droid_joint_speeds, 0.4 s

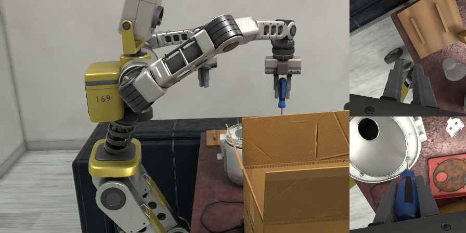R joints 125 14 -124 74 -49 80 150, 501 -81 323, -2 1 -100, 97 -25 -2, 24. L joints 96 96 -87 127 95 -98 74, 290 391 243, -1 0 -100, 69 -73 0, 15. Torso joints 396. Base. Camera 128 -1618 817, 1 94 -33, 100 -4 -7

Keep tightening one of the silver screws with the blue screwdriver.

[0.00, 0.00, 0.00, -0.01, 0.01, 0.00, 0.07, 1.00, 0.00, 0.00, 0.00, 0.00, 0.00, 0.00, 0.00, 0.87, 0.000, 0.000, 0.000, 0.000]
